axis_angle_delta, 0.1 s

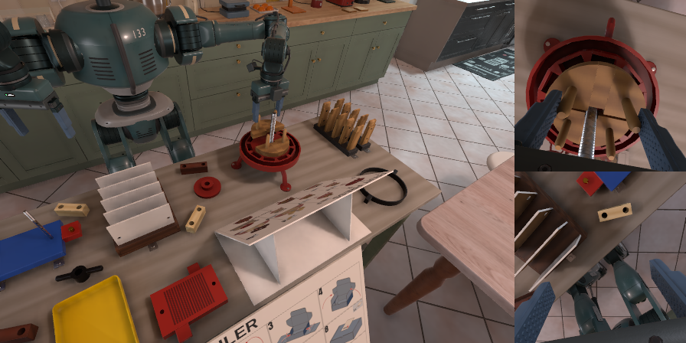R 326 -226 287, -1 1 -100, -51 -86 0, 98. L 384 357 201, -1 -2 -100, -2 100 -2, 77. Base. Camera 987 -61 677, -58 39 -71, 50 86 6

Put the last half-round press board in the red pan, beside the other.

right position: 0.0 0.0 0.0
left position: 0.2 -0.1 -0.3; rotation: 1.00 -0.09 0.02 0.4; gripper: 6.7
base: 0.0 0.0 0.0
